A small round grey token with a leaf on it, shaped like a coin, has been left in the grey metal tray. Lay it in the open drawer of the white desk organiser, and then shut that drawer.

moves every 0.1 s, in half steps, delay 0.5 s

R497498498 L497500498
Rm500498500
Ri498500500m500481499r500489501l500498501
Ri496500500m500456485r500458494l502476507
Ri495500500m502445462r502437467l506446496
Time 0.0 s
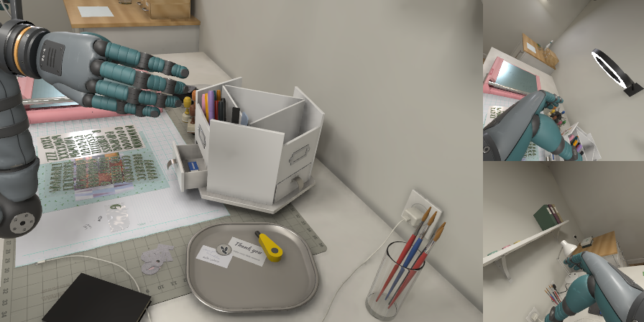C534 R479542360587529539546476414096t515488623i521606624m504606625r487607622l472604602e422601355 L401536424595516525527490404096t515512623i521394624m504394625r487393622l472396602e316564415

Rm502460457r503451448l507440468
Ri498500500m502484470l505463455
Rm501496487l501490465
Rm500499494l500500486
Ri500499500m500500496r500500495l500501494
R499506502497498501500t500506501i500494501m500500497
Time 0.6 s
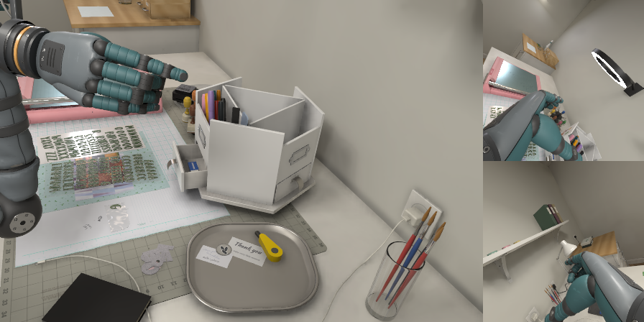C534 R479542360587529539546476414073t515488623i516604624m505547590r489543590l477549597e422601355 L401536424595516525527490404096t515512623i521394624m504394625r487393622l472396602e316564415

R502518504492494502500t500511501i500489501
R505530508488490504500t500512501i500486498
R507540512483486504500t500511499i500486492
R510552514481482504500t500511493i500486484
R513560516477478506500t500513485i500489486
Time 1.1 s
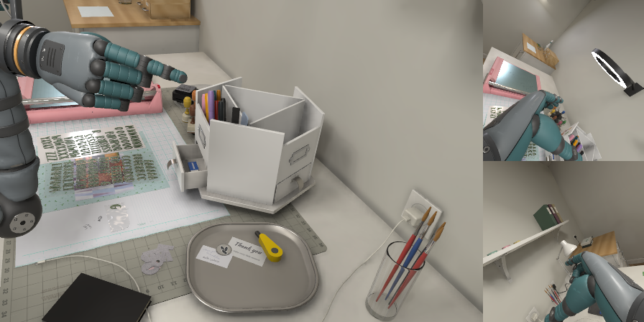C534 R480543361587530539547476415069t515489623i515603624m506544575r490540567l479539560e421602355 L401536424595516525527490404096t515512623i521394624m504394625r487393622l472396602e316564416

R514562519474478507500t500510484i500497492e489532443
R514564519472478506500t500504494i500501500
R514564519472478506500t500507500i501492497m500500498r500500498l500500499
R514564519474478507500t500501498i500498499m500501500r500501500l501500500
R514562519474478507500t500505498i501496499m500500499r500500499l500500499
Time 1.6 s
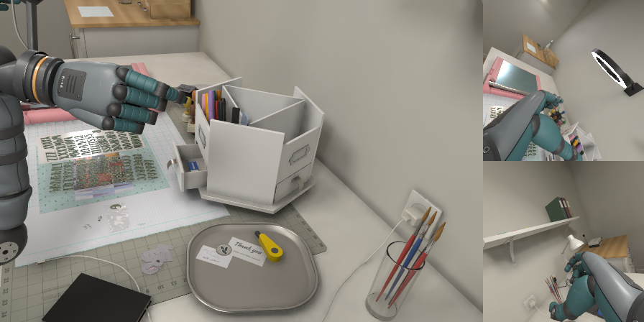C534 R483556365579541546560464428035t516510617i516578610m506543574r490540566l479539560e417610345 L401536424595516525527490404096t515512623i521394624m504394625r487393622l472396602e316564415

R516562520474478507500t500499496i499503500m500500501r500500501l500500501
R515564521473478509500i500502500e504502457
R514564519474478507500e508500458
R514564519474478507500e510498463
R515564521474478507500e512494470
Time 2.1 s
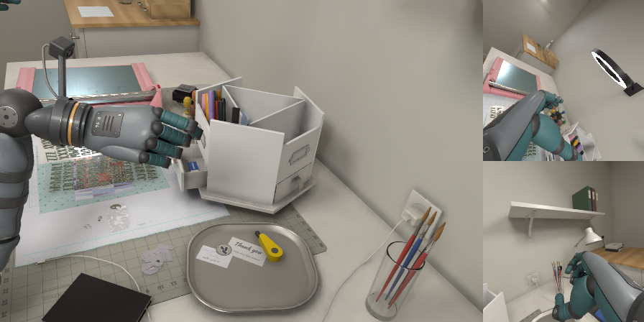C534 R487575370566558548575453454026t516518608i516574608m506544574r490540566l479539559e414616330 L401536424595516525527490404096t515512623i521394624m504394625r487393622l472396602e316564416

R515562521474478507500e516492472
R515562521474478507500e520490477
R515564521474478507500e521488483
R515564521474478507500e523486486
R515564521474478507500e525484490
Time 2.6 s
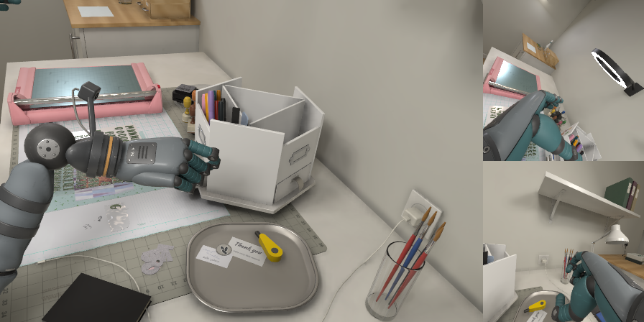C534 R491594377551574543586451484028t516517606i516576608m506544574r490540566l479539560e416616319 L401536424595516525527490404096t515512623i521394624m504394625r487393622l472396602e316564416

R514564523475478505500e528484494
R513558520475480505500
R511550517478482505500
R507542514483486504500
R505532510488490504500 L497498498
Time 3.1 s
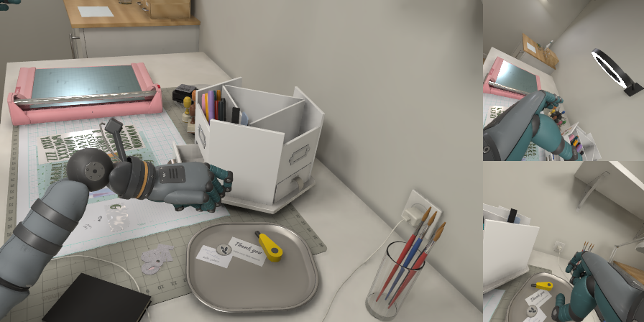C534 R496614383537587532589457515028t516517606i516576608m506544574r490540566l479539560e422613313 L401536424595516525527490404096t515512623i521394624m504394625r487393622l472396602e316564416

R505522508491492503500
R503516507492494502500
R499512504494494501500
R499506502
R498502499
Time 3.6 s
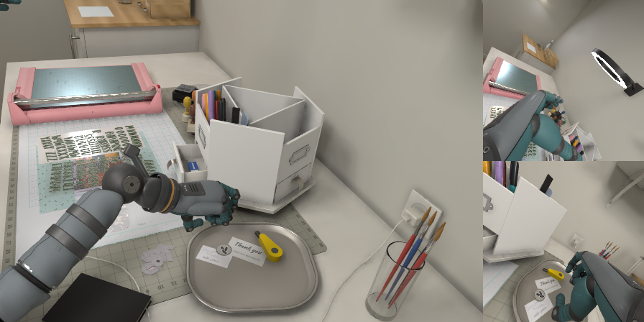C534 R499628387528594519587466536028t516517606i516576608m506544574r490540566l479539560e428609314 L401536424595516525527490404096t515512623i521394624m504394625r487393622l472396602e316564416

R498500499500500500500
hold
hold
hold
hold
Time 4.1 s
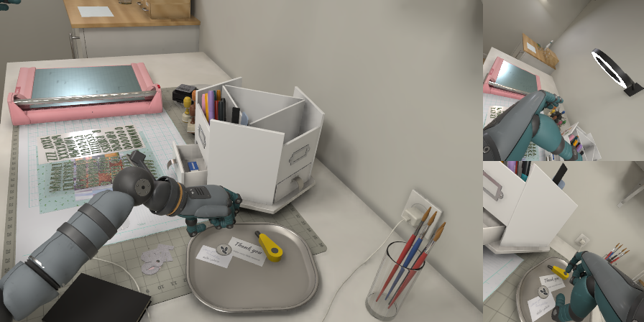C534 R500631388526595516586469541028t516517606i516576608m506544574r490540566l479539560e429608315 L401536424595516525527490404096t515512623i521394624m504394625r487393622l472396602e316564416

hold
R495496497
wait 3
R501508503497500505500
R506522506492500512500
R513534509489500517500
R515540510487500520500
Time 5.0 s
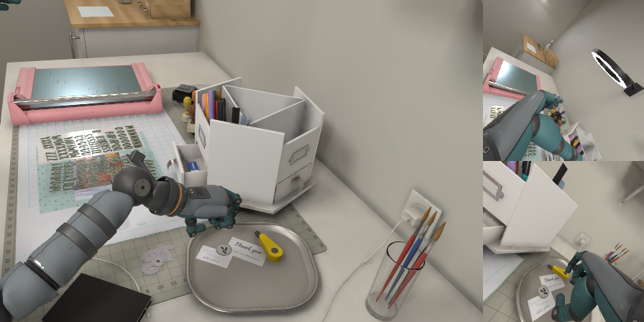C534 R499631388526595516586469541028t516517606i516576608m506544574r490540566l479539560e429608315 L401536424595516525527490404096t515512623i521394624m504394625r487393622l472396602e316564416

R515542510486500522500
R515542510486500522500
R510538507489500517500
R505534503493500510500
R499530502
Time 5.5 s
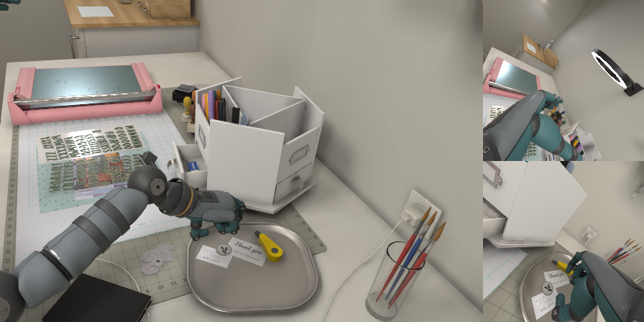C534 R502639390514599508589484543028t516517606i516576608m506544574r490540566l479539560e433605321 L401536424595516525527490404096t515512623i521394624m504394625r487393622l472396602e316564416

R497522501
R497514498
R497506498500500500500
hold
R498498499
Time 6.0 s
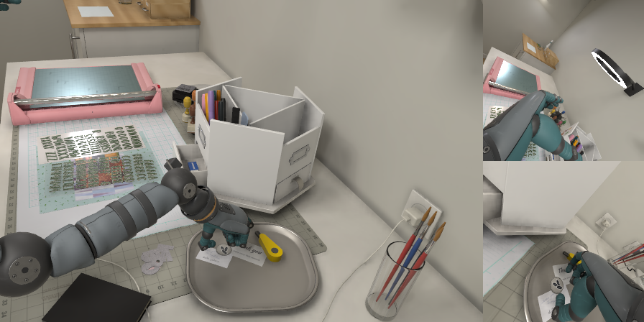C534 R504650392500600500590500544028t516517606i516576608m506544574r490540566l479539560e436601331 L401536424595516525527490404096t515512623i521394624m504394625r487393622l472396602e316564416

hold
hold
R497498498
R498506499
R498514499
R497512498
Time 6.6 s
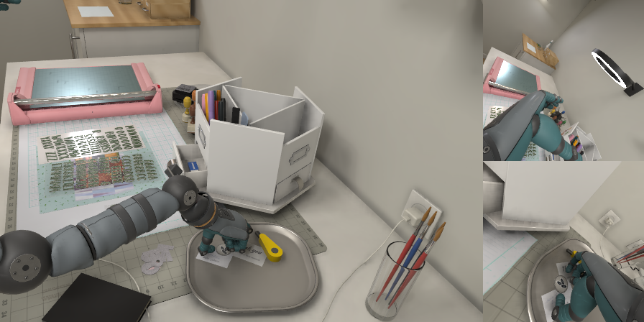C534 R504652392500600500590500544028t516517606i516576608m506544574r490540566l479539560e436601332 L401536424595516525527490404096t515512623i521394624m504394625r487393622l472396602e316564416

hold
hold
R497506498t501499500
hold
hold
Ri499501501
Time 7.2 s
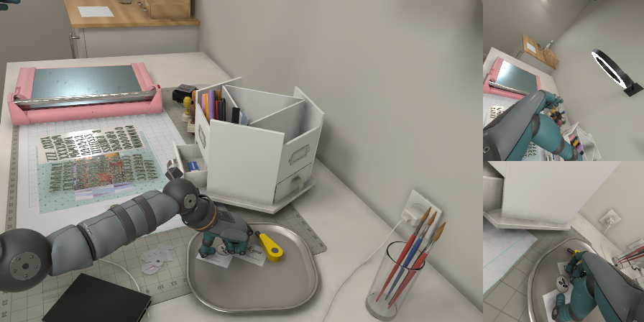C534 R505654392501600500590499544027t516518606i516576607m506544574r490540566l479539560e436601332 L401536424595516525527490404096t515512623i521394624m504394625r487393622l472396602e316564416

Rt501503500i500497500
R495504497t501504500i501495500
Rt501504500
Rt500503500i500496500
Ri500496501
R495502497i500496501
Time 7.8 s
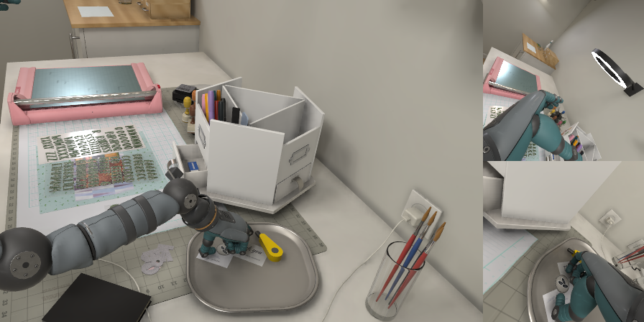C534 R505654392501600500590499544027t516518606i516576607m506544574r490540566l479539560e436601333 L401536424595516525527490404096t515512623i521394624m504394625r487393622l472396602e316564415

Rt501503501i501496501
Rt500499500i500500501
Rt500501499i500498499m500500499r500500499l500500499
Rt500503499i500497499m500500497r500500497l501500497
hold
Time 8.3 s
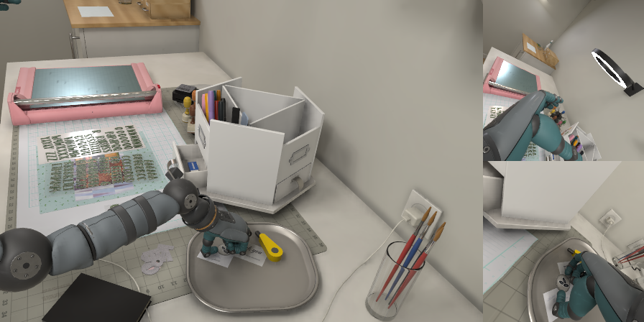C534 R505654392501600500590499544018t516523606i517568607m506544574r490540566l479539560e436601333 L401536424595516525527490404096t515512623i521394624m504394625r487393622l472396602e316564416

Ri500496499m500500497r500500497l501500497
Ri501496499m500500497r500500497l500500497
Rm500500497r500500497
hold
R497496498500500500500m500500497r500501497l500501498
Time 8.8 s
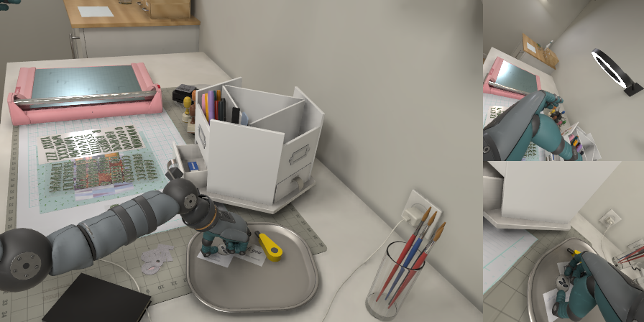C534 R505654392501600500590499544018t517524606i517568607m506544572r490540564l479539558e436601333 L401536424595516525527490404096t515512623i521394624m504394625r487393622l472396602e316564416

R497488498
R497480498
R495476497m500501498r499501499l500501499
R495474497t500501499i500497499m500501500r499501500l500501500
R496468499498496499500m500500501r500501501l500500501
R493462503499490497500
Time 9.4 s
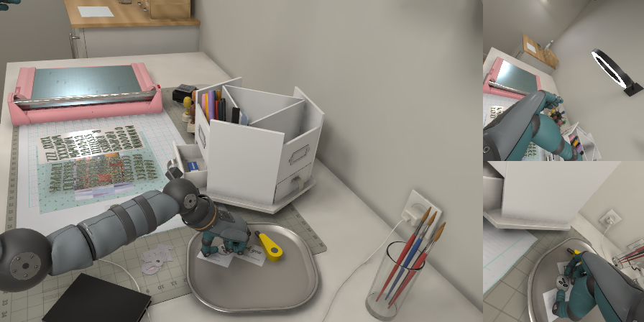C534 R505653392500600500590500544017t517524607i517568608m506544567r491540559l479540554e436601332 L401536424595516525527490404096t515512623i521394624m504394625r487393622l472396602e316564416

R483458511500484493500m500499502r500500501
R474456519498480489500
R461456530496474488500
R453458536496470488500
R452460538497470486500
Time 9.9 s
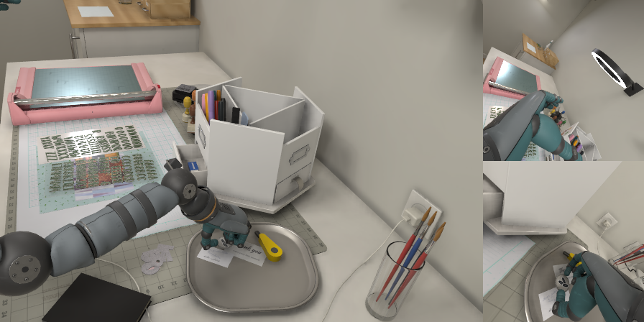C534 R504646392501600499589499546018t517524607i517569608m506544566r490542559l478541553e437600330 L401536424595516525527490404096t515512623i521394624m504394625r487393622l472396602e316564416

R452460538495470485500
R449460538494468487500
R450460539496468488500
R452462538497470486500
R452462538497470486500
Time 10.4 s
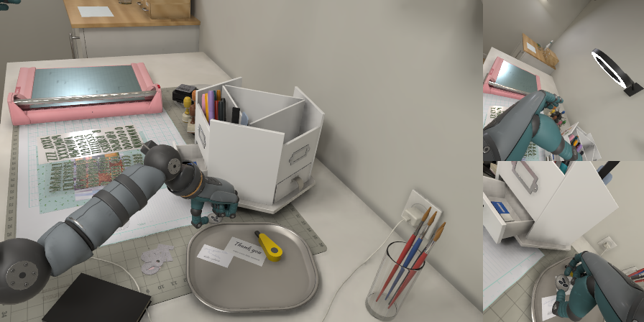C534 R496635399512599498575492565017t517524606i517569608m506543568r490542559l478540554e436601328 L401536424595516525527490404096t515512623i521394624m504394625r487393622l472396602e316564416

R455466540497468486500
R462472544497468486500
R471484548497470486500
R481494552497470486500
R486498555497470486500
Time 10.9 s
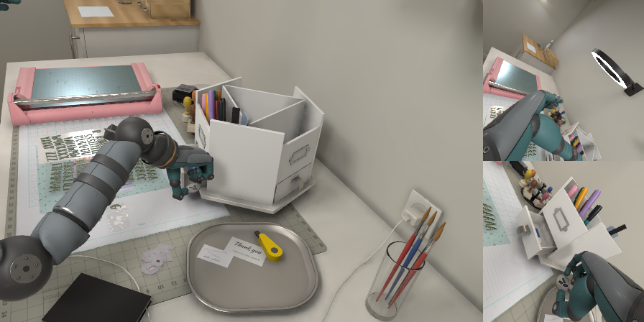C534 R483624411527596500551486585017t517524606i517569608m506543568r490542559l478541554e437600330 L401536424595516525527490404096t515512623i521394624m504394625r487393622l472396602e316564416

R486498555497470486500
R486498555497468486500
R485498552497470486500t499501499i501496498r500500501l501500501
R487498546497474486500m500500499l501500500
R488498540498476489500t499502499i501495498m500501499r500500499
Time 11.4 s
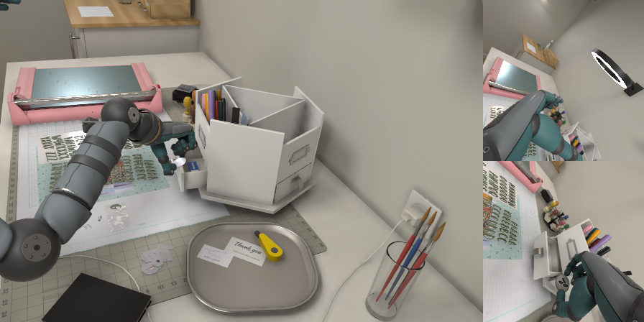C534 R476619425539592506522484596017t517524606i517569608m506543568r490542559l478541554e438597338 L401536424595516525527490404096t515512623i521394624m504394625r487393622l472396602e316564416

R491498532498480492500i500496499m500501498l500500499
R492498523500486493500t499501499i500497499m500500499r500500499
R492498516501490496500m500500501
R494500513499492497500r500500501l500500501
R496498507
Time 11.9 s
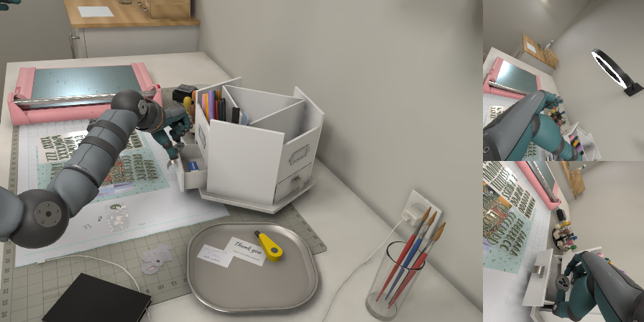C534 R473619440547587515492488599017t517524607i517568608m506544567r490542560l479540554e437592347 L401536424595516525527490404096t515512623i521394624m504394625r487393622l472396602e317564415

R496498502501498498500
hold
hold
hold
R502508501498494499500
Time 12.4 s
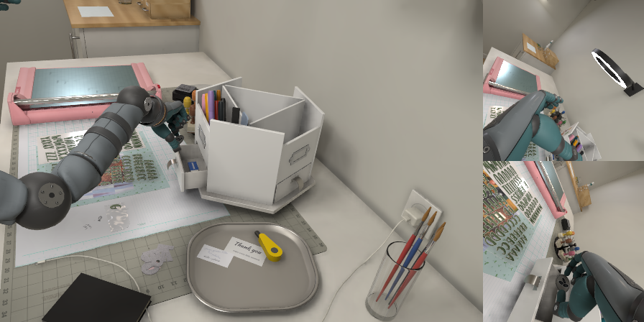C534 R472619446549585519480489597018t516524606i517568608m506544567r490541560l478540554e436590351 L401536424595516525527490404096t515512623i521394624m504394625r487393622l472396602e317564415

R508518505499488497500
R514526507502486494500
R517534506502484494500
R517540506502486494500
R517540506501490496500
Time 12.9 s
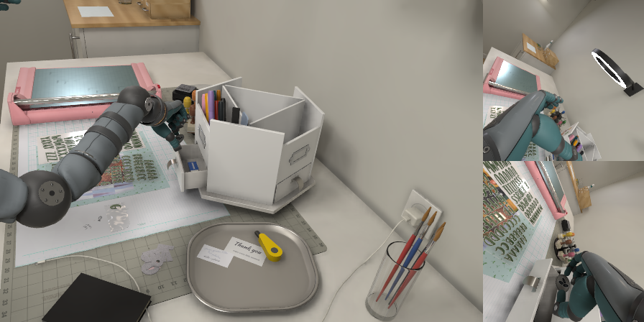C534 R472620447550584520478490597018t516524606i517568608m506544568r490541560l478540554e436590352 L401536424595516525527490404096t515512623i521394624m504394625r487393622l472396602e317564415

R512538503501494498500
R507530500501498498500
R504522498
R501510498t500501500i500498499
R497504498t500501500i500499500
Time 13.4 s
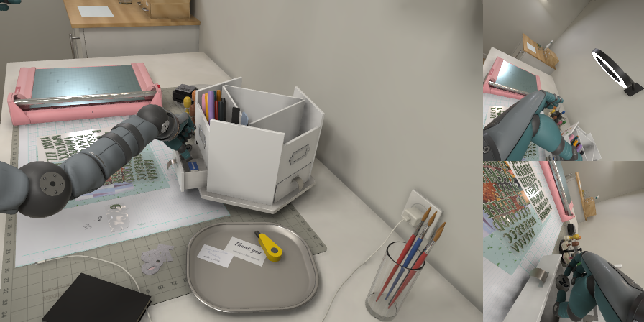C534 R478630450550582527465490593018t516524606i517568608m506544568r490541560l478540554e434588356 L401536424595516525527490404096t515512623i521394624m504394625r487393622l472396602e317564415

Rt500499500i500501500
Rt500498500i500502500
Rt500497500i500503500
hold
Ri500502500m500500503r500500502l500500502
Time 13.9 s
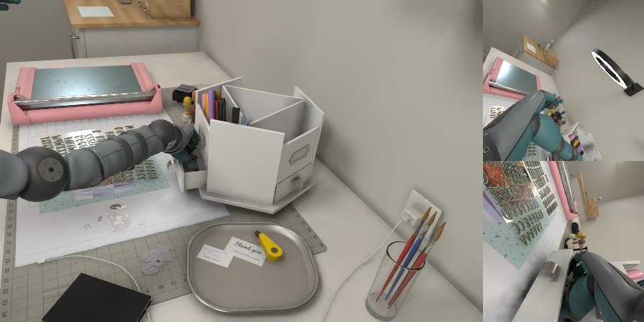C534 R480636451550582528464490593018t516524607i517568608m506544568r490541560l478540554e432586360 L401536424595516525527490404096t515512623i521394624m504394625r487393622l472396602e317564415

hold
hold
Rr500499501l501499501
hold
hold
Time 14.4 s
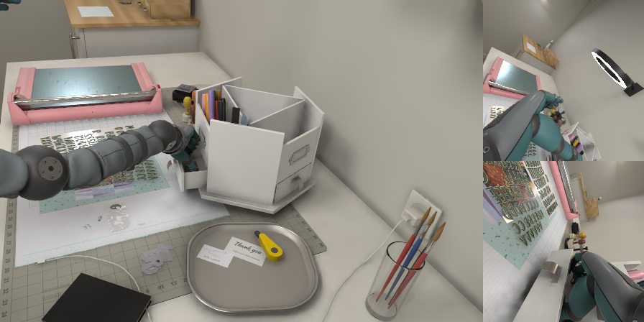C534 R480636451550582528464490593022t516521607i517572608m506544568r490541561l478540555e432586360 L401536424595516525527490404096t515512623i521394624m504394625r487393622l472396602e317564415

hold
R494496494
R494494494
hold
R494496494m500499501r500500501l500500501
hold
Rm500500502r500500502l500500501
R493496496m500500502r500500502l500500501
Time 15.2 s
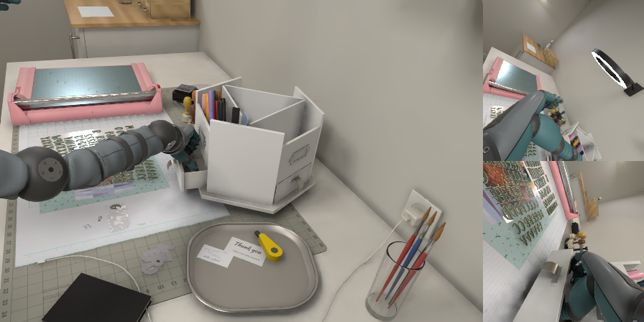C534 R480636450551582528464490593023t516521607i517572608m506544570r490540563l479539557e432586360 L401536424595516525527490404096t515512623i521394624m504394625r487393622l472396602e317564415

R489486495m500500502l500500501
R487474494r500500501l500500501
R484460492m500500501
R479454489
R467462474501504496500
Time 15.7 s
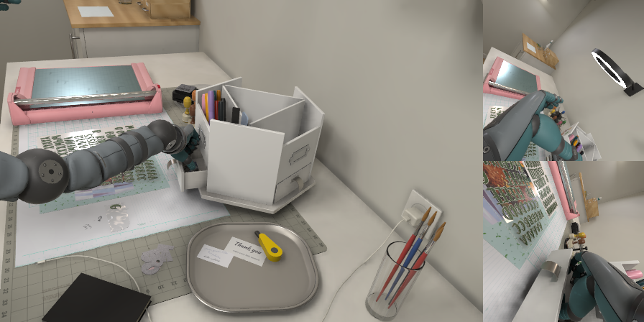C534 R480636450550582528464490593022t516521607i517572608m506544572r490540565l479539558e433587359 L401536424595516525527490404096t515512623i521394624m504394625r487393622l472396602e317564415

R455476459499506490500
R449492450499506487500
R449506450500508486500
R450528463500506486500
R458548480502502487500
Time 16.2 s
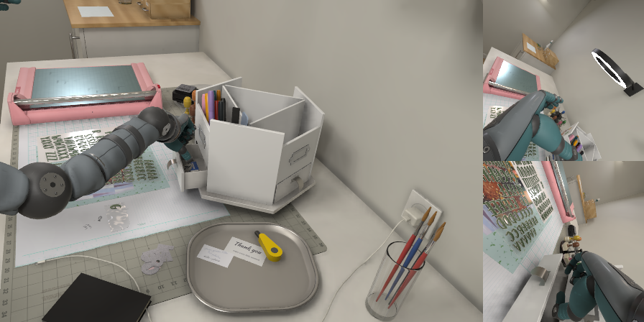C534 R475627447552581527465491593022t516521607i517572608m506544574r490540566l478539559e436591350 L401536424595516525527490404096t515512623i521394624m504394625r487393622l472396602e317564415

R482554495504500491500
R505546503503500492500
R524528506
R532510509
R534500510 L497498498
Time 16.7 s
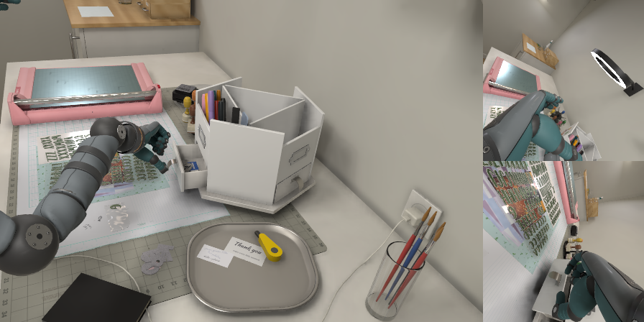C534 R463632436564573524469495595022t516521607i517572608m506544574r490540566l478539559e434601337 L401536424595516525527490404096t515512623i521394624m504394625r487393622l472396602e316564416

R534498510
R535498509
R535498509i499501501
R531498508i499502501
R523498505i499502501
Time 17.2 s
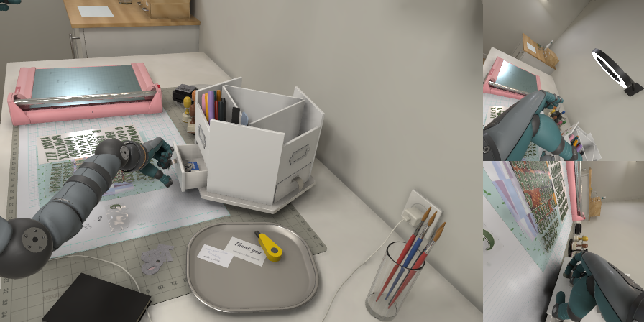C534 R469639439566571525469495595022t516521607i517572607m506544574r490540566l478539559e433601339 L401536424595516525527490404096t515512623i521394624m504394625r487393622l472396602e317564415

R517496504i499502501
R513496502
R509496501
R504496501i499502501
R504496501
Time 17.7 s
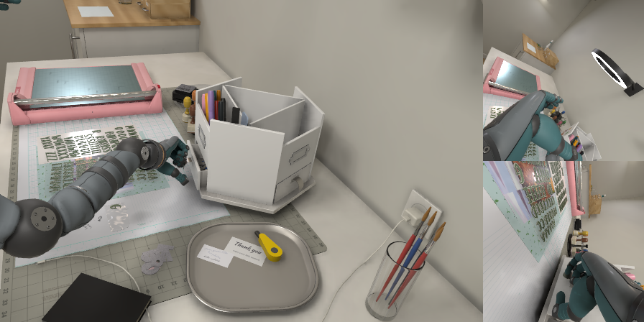C534 R478639441566571525469495595022t516521607i517572607m506544574r490540566l478539559e435597344 L401536424595516525527490404096t515512623i521394624m504394625r487393622l472396602e317564415

hold
R502496501
R502496501
R503496499
Ri499501501
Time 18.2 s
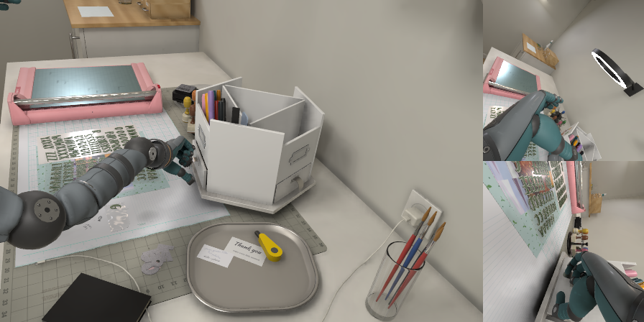C534 R480639442566571525469495595022t516521607i517573607m506544574r490540566l478539559e436595346 L401536424595516525527490404096t515512623i521394624m504394625r487393622l472396602e317564415

R501496498
R503496499
Ri499501501
R500498500
hold
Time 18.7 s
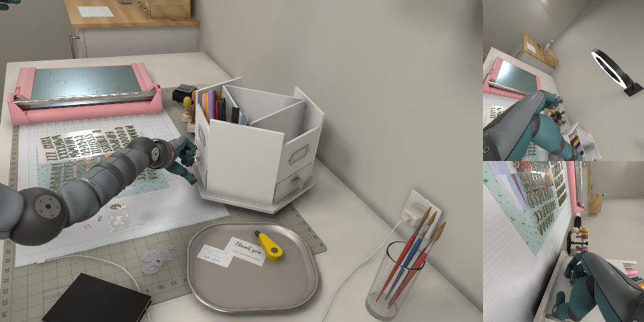C534 R481639442566571525469495595023t516521607i517573607m506544574r490540566l478539559e436594346 L401536424595516525527490404096t515512623i521394624m504394625r487393622l472396602e317564415

hold
hold
R484494495
R467490488t500498500i499504501
R450482482499502504500t499492503i498508503
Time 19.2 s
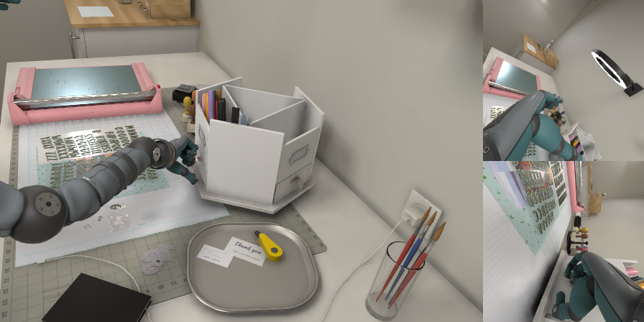C534 R482639443566571525469495595022t516521607i517572607m506544574r490540566l478539559e436594347 L401536424595516525527490404096t515512623i521394624m504394625r487393622l472396602e317564415

R441468481500506512500t499488510i499511509
R447454482499510521500t499490510i499509509
R455444485499512528500i500504505
R461440487498514532500t498499502
R464440489496514531500t500500501
R469448489497512527500
